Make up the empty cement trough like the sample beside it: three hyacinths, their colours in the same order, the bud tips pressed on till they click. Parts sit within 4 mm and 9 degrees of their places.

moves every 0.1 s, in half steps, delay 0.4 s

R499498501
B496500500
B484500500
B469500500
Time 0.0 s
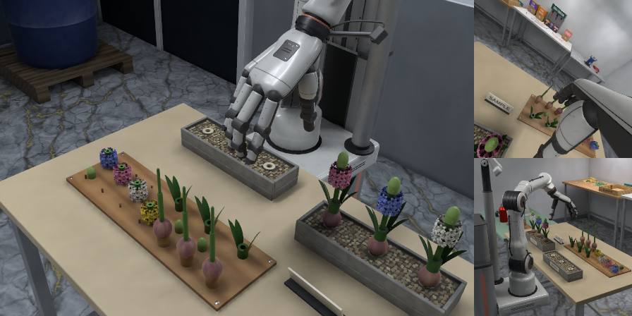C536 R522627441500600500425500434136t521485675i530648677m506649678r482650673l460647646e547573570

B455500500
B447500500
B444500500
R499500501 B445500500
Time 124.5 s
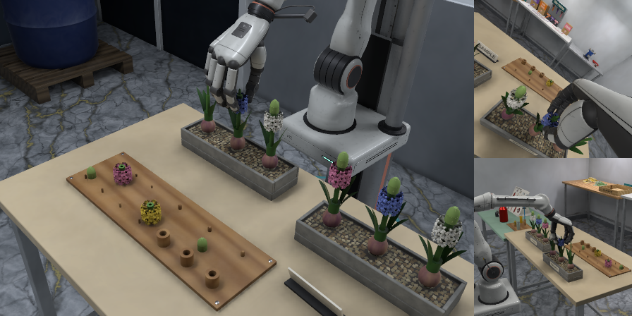C536 R504644507500600500430500429031t522540677i530593678m506592678r482587673l461590655e598576607

hold
Rm500503500
R499498501
R499488501
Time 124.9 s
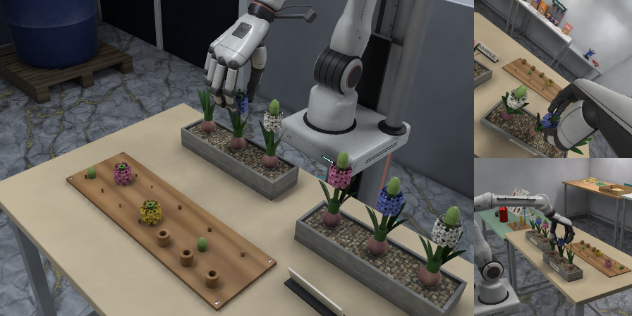C536 R505644507500600500430500429041t522535677i530598678m506598677r482594673l461597655e598576607

R501476501t500497500i500502500m500503500r500502500l500502500
R500456500t500496500i500503500r500503500l500503500
R494438500m500503500
R477444495
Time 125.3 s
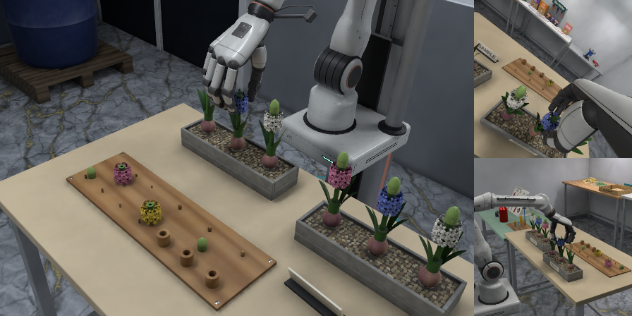C536 R504644507500600500430500429049t522531676i530602678m506602678r482603673l461606655e598576607

R459464488
R433494480
R416518474
R409536473
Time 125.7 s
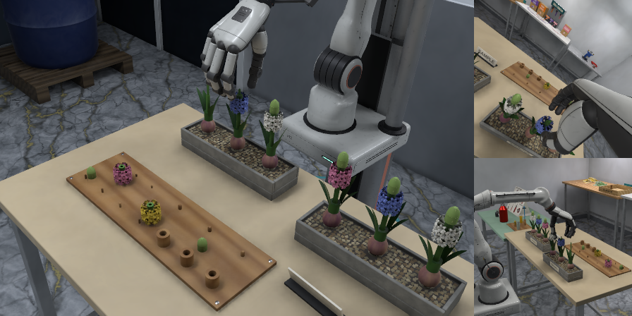C536 R504633507500600500430500429056t522528676i530604678m506605678r482605673l461608655e598576607

R412544473
R413550474
R415554476
R418556476
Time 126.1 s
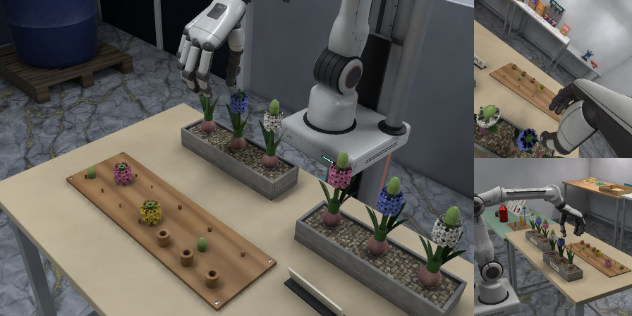C536 R488633502501600501430501428056t522528676i530605678m506605678r482606673l461608655e589573597

R418556476
R418558476
R418560476
R422560477
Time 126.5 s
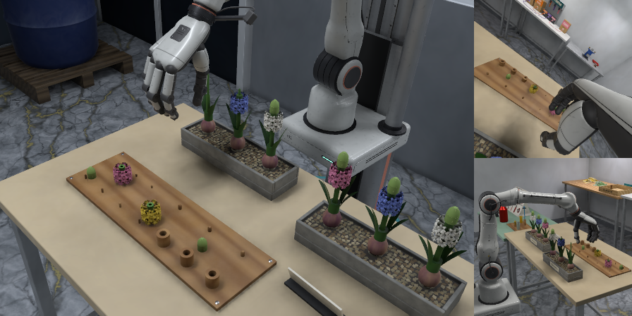C536 R469644496501600501430502428056t522528676i530605678m506605678r482606673l461608655e573572585

R422560477
R429554481
R443544484
R463530489
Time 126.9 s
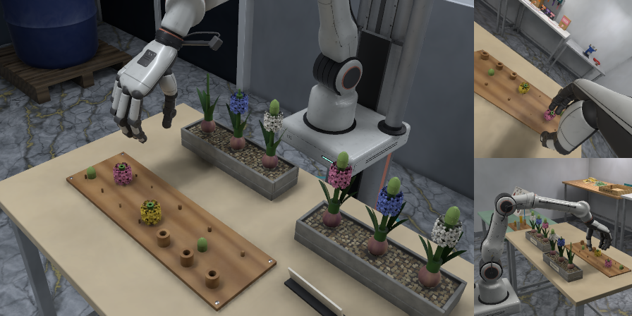C536 R451657490501600501430502428056t522528676i530605678m506605678r482606673l461608655e557576575

R477518495
R490508499
R497500500
hold
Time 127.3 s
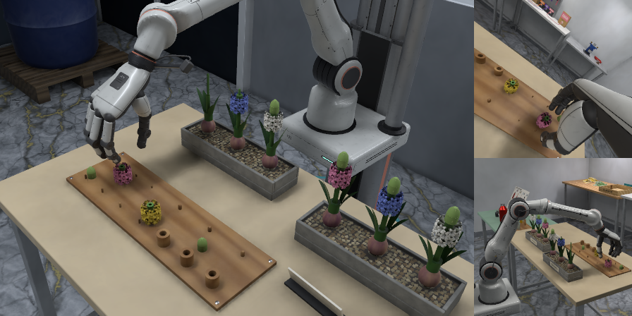C536 R438667486502600501430502428056t522528676i530605678m506605678r482606673l461608655e543583567

hold
hold
hold
hold
hold
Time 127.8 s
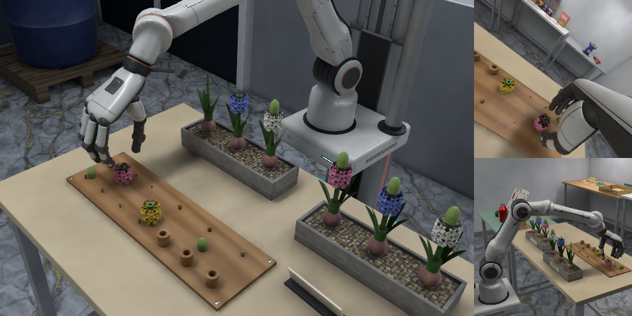C536 R435670485500600500430500429056t522528676i530605678m506605678r482606673l461608655e540584566

hold
hold
R503498503
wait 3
R501502496
R501508490
R503522489
R503534491t500502500i499498500m500498500r500498499l500498500
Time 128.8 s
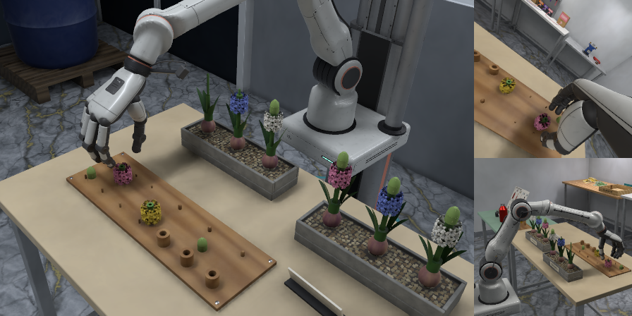C536 R435670485500600500430500429056t522528676i530605678m506605678r482606673l461608655e541584566

R501540496t500504500i499499500m500499500
R500534500t500502500i500499500m500499500r500499500
R501522501t500502500i500499500
R503512503t500506499i500497500m500498500r500495500l500495500
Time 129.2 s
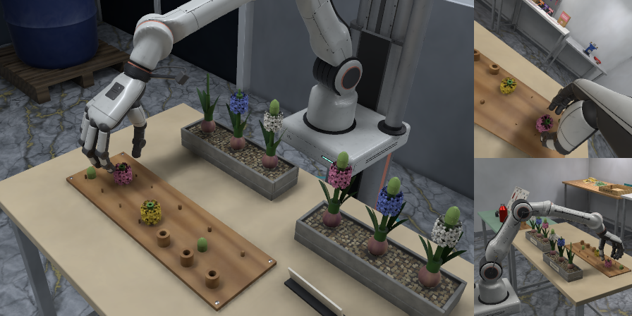C536 R435673483500600500430500429056t522528676i530605678m506605678r482606673l461608655e540585565

R501506501t500504500i500496500m500496500r500495500
R501504501t500503500i500496500m500496500r500495500l500495500
Rt499502500i500496500m500496500r500495500l500495500
Rt499503500i500496500m500496500r500495500l500495500
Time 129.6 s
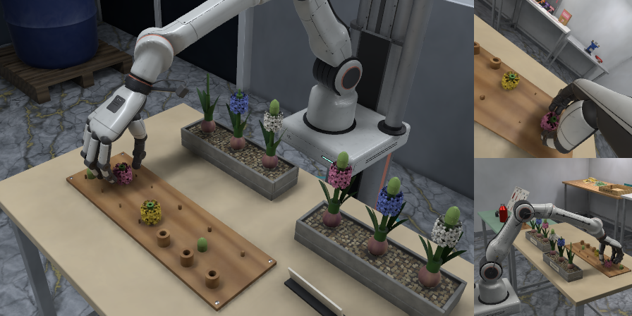C536 R435680483500600500430500429051t522531676i530603678m506604678r482604673l461606655e538586563

Ri500496500m500496500r500495500l500495500
Rt500503500i500496500m500496500r500495500l500495500
Rt500498500i500501500m500496500r500495500l500495500
Rt501502500i500499500m500501500r500499500l500499500
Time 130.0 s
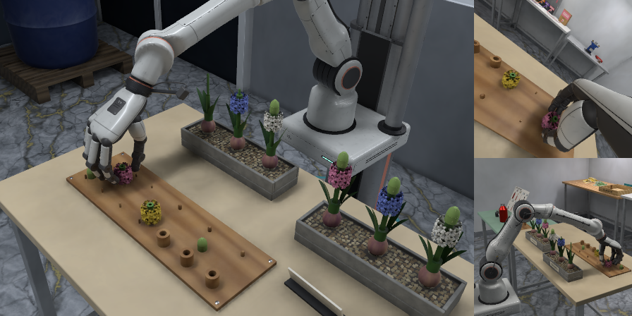C536 R435681483500600500430500429041t521536676i530598678m506599678r482597673l461599655e538586563

Rt501506499i500498500m500501500
Rt501508498i500497499
Rt500504499
Rt500504499i500496499m500497499r500499500l500499500
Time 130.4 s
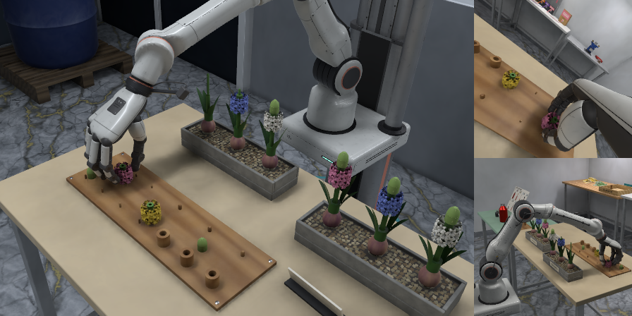C536 R435681483500600500430500429039t521535677i530596678m506595678r482590673l460593655e538586563

R501496501
R501488501
R501476501t500505500i500496500
R504456504
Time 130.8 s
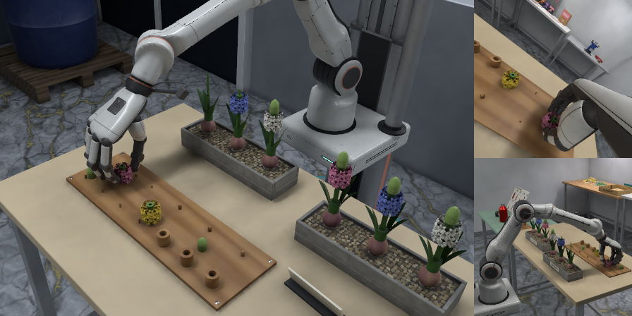C536 R435681483500600500430500429037t522538676i530596678m506597678r482592673l460594655e538586563

R509438511t500506499i500496499
R523422525t500507499i500495499m500497500r500499500
R536418538t500508499
R544420546i499495499
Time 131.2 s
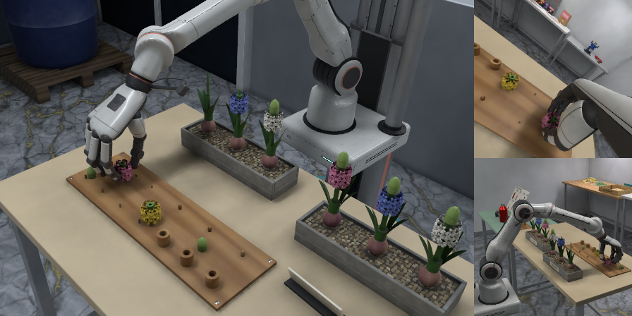C536 R435678483500600500430500429036t521538676i530595678m506596677r482591673l460593655e539586564

R550428552t500509498i499494498
R552432556501498499500t500510498i499492499m500496499r500498500l501498500
R554436559
R559438560
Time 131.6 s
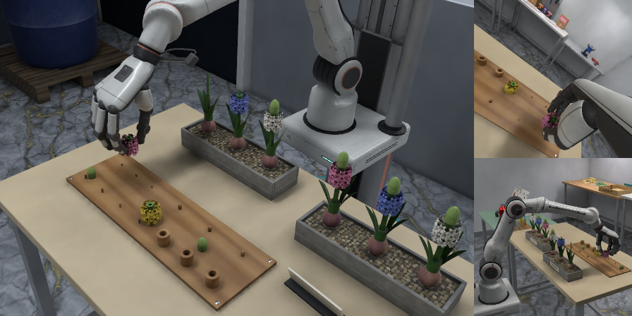C536 R441661489499600500430499429034t521539677i530594678m506595678r482590673l460593655e546581569

R560440561
R559444563
R560446564
R562446566
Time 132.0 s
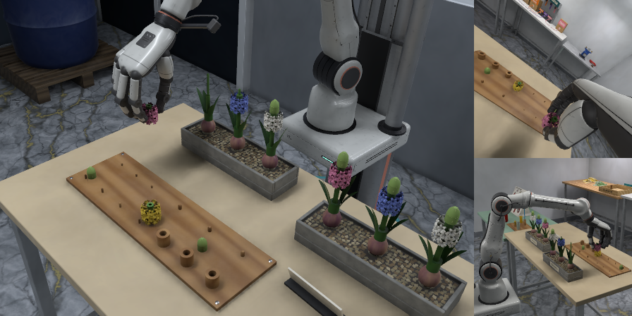C536 R451648499499600499430499428032t521540677i529593679m505594678r482588673l461592655e560575578

R562448563
R556456557
R544466549
R529478534
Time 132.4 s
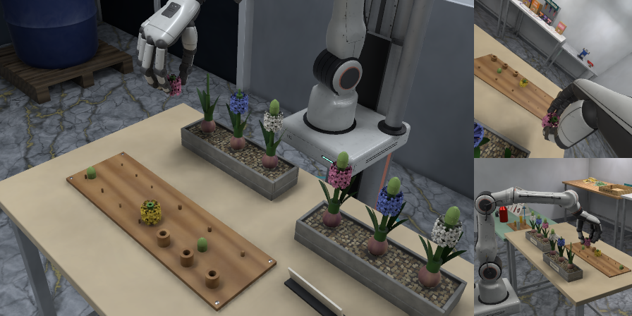C536 R464636513499600499430499428031t520541677i529593679m505594678r482588673l461591655e576572587

R517486520
R509496508
R503498503
hold
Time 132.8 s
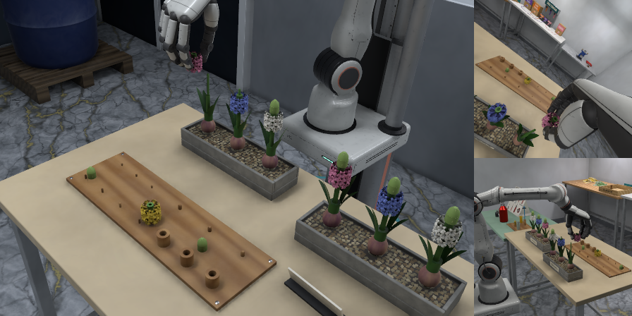C536 R477625526499600499430499428031t520541677i529592679m505593678r482588673l461591655e591573594

hold
R500500503
hold
hold
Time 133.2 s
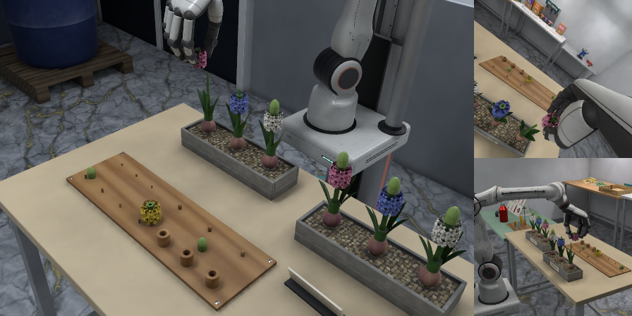C536 R479624528500600500431500428031t520541677i529592679m505593678r482588673l461591655e593573594

hold
R508500497
R520502494
R530508493
R531512491
R520516494
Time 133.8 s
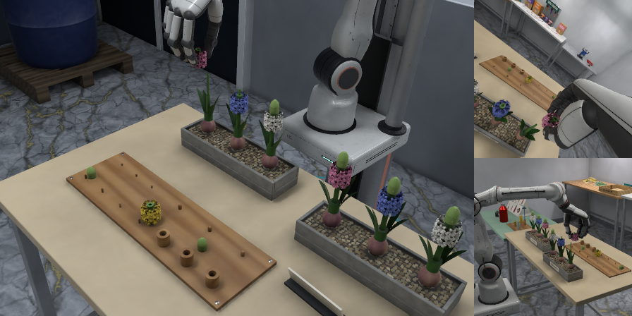C536 R479624528500600500431500428031t520541677i529592679m505593678r482588673l461591655e593573594

R507518498
R500520500
R499522501
R500532503
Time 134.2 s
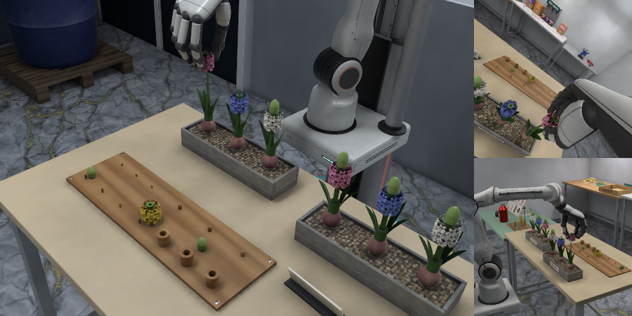C536 R484626526500600500430500428031t520541677i529592679m505593678r482588673l461591655e596574597

R501540501
R500542500
R500542500
R501534501
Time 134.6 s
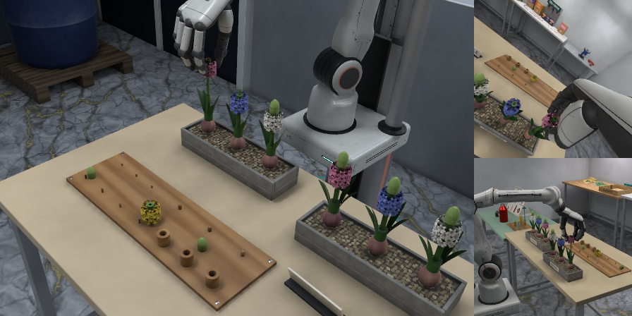C536 R485631526500600500431500428031t520541677i529592679m505593678r482588673l461591655e597574597

R501524501
R501516501
R500512500
Rt502508498i500494498l500499500
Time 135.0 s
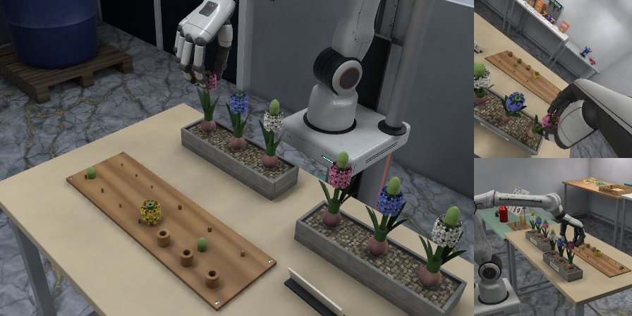C536 R485640526500600500431500428031t520541677i529592679m505593678r482588673l461591655e597574597

hold
hold
hold
hold
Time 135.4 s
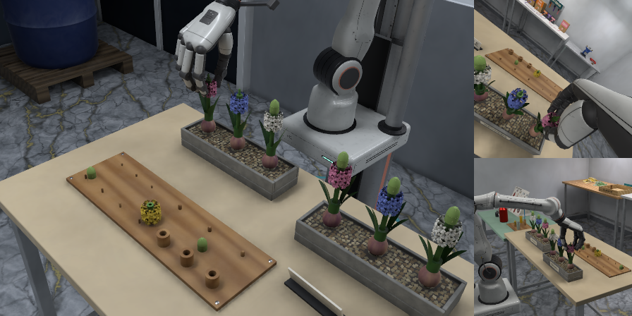C536 R485644526500600500430500428030t520541676i529592679m505593678r482588673l461591655e598574597

Rt501506499i500495499m500499500
R501498501t500502500i500498500
Rt500499500i500501500m500501500
Rt500499500i500501500r500502500l500502500
Rt500499500i500502500m500502500r500503500l500503500
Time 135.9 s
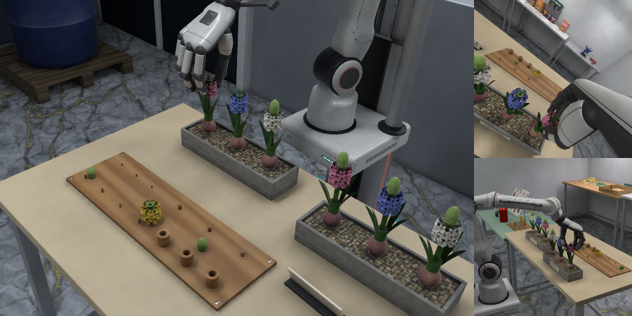C536 R485644526500600500430500428030t521541676i530592678m505593678r482588673l461590655e597574597

Rt500498500i500502500m500503500r500503500l500503500
Rt500495500i500505500m500505500r500506500l500506500
Rt501492500i500508500m500507500r500512500l500513500
Ri500506500r500511500
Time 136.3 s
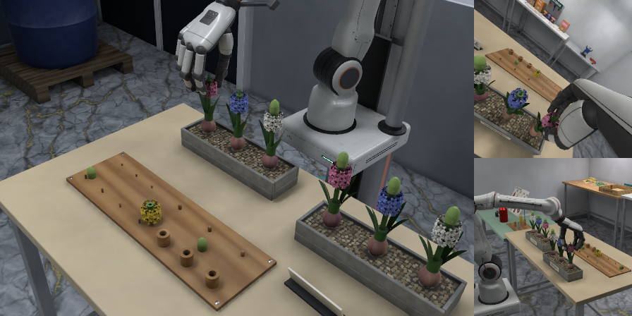C536 R485644526500600500430500428033t521539677i530594678m505594678r482589673l461591655e598575597

hold
R499500501t500499500
R497500500
hold
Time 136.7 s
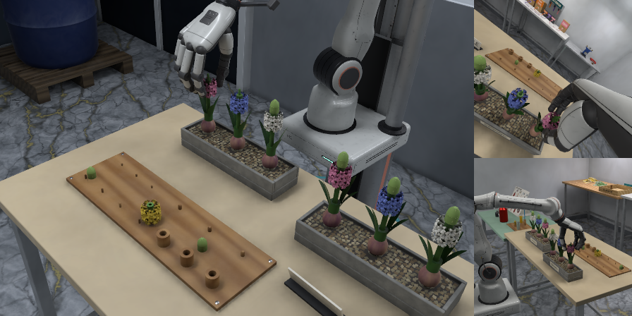C536 R485644526500600500430500428047t521533677i530601679m505600678r482599673l461602655e598575597

hold
hold
R501490501
R501476501t500503500i500495500m500497500r500497500l500497500
